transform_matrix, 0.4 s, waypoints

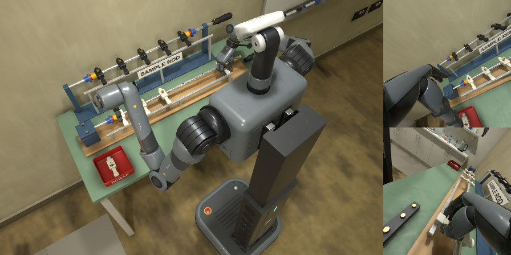R 505 -312 95, -13 1 -99, 8 100 0, 13, tips 17 30 123, 25 61 125, 6 57 125, -14 43 57. L 469 336 371, 0 0 -100, -100 0 0, 96, tips 17 13 122, 29 -106 123, 6 -107 125, -18 -107 121. Base. Camera -323 515 1390, 44 -30 -85, -63 -78 -4
right matrix: -0.989 0.076 -0.127 0.505 0.075 0.997 0.014 -0.312 0.128 0.004 -0.992 0.095; gripper: 0.013; thumb: 0.017 0.030 0.123; index: 0.025 0.061 0.125; middle: 0.006 0.057 0.125; ring: -0.014 0.043 0.057
left matrix: 0.000 -1.000 0.001 0.469 -1.000 0.000 0.000 0.336 0.000 -0.001 -1.000 0.371; gripper: 0.096; thumb: 0.017 0.013 0.122; index: 0.029 -0.106 0.123; middle: 0.006 -0.107 0.125; ring: -0.018 -0.107 0.121
base: 0.000 0.000 0.000

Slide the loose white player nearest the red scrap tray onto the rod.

right matrix: -0.989 0.073 -0.125 0.525 0.072 0.997 0.016 -0.161 0.126 0.006 -0.992 0.095; gripper: 0.000; thumb: 0.021 0.060 0.110; index: 0.024 0.043 0.118; middle: 0.006 0.043 0.117; ring: -0.013 0.043 0.057
left matrix: 0.000 -1.000 0.002 0.468 -1.000 0.000 0.000 0.336 0.000 -0.002 -1.000 0.372
